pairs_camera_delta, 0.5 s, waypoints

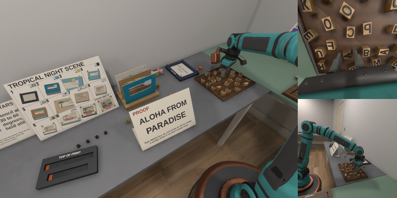R 504 -169 950, 5 68 73, -75 51 -42, 33. Base. Camera 632, -6 -68 -73

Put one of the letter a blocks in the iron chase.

position x=-2 y=-1 z=-3 grip=-33 | base forward=+0 left=+0 turn_left=+0.0
